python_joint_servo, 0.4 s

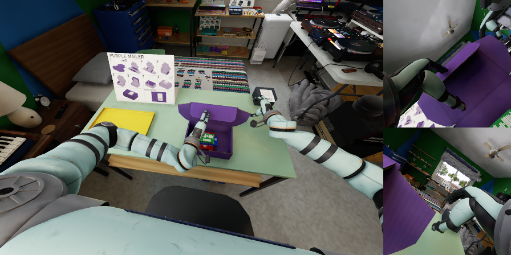R joints 37 55 -50 107 5 -51 107, 574 -204 185, 56 25 -79, 83 -9 55, 63, tips 13 1 104, 18 78 105, 4 77 105. L joints 51 33 -90 113 -16 -103 135, 450 17 171, 82 -17 -55, -54 11 -83, 81, tips 13 11 103, 18 -83 106, 3 -90 105. Torso joints 321. Base. Head 10 52. Camera 92 12 640, 56 11 -82, 17 -98 -1
right.servo_j([0.648, 0.964, -0.873, 1.859, 0.087, -0.883, 1.861])
right.gripper.move(0.063)
right.move_thumb(0.013, 0.001, 0.104)
right.move_index(0.018, 0.078, 0.105)
right.move_middle(0.004, 0.077, 0.105)
left.servo_j([0.890, 0.578, -1.575, 1.966, -0.283, -1.796, 2.360])
left.gripper.move(0.081)
left.move_thumb(0.013, 0.011, 0.103)
left.move_index(0.018, -0.083, 0.106)
left.move_middle(0.003, -0.090, 0.105)
torso.move(0.321)
base.move(0.000, 0.000, 0.000)
head.move(0.176, 0.906)

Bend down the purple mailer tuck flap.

right.servo_j([0.650, 0.966, -0.873, 1.862, 0.091, -0.886, 1.860])
right.gripper.move(0.064)
right.move_middle(0.004, 0.078, 0.105)
left.servo_j([0.941, 0.656, -1.507, 2.102, -0.185, -1.801, 2.283])
left.gripper.move(0.067)
left.move_thumb(0.013, -0.001, 0.105)
left.move_index(0.018, -0.082, 0.106)
left.move_middle(0.003, -0.080, 0.105)
torso.move(0.320)
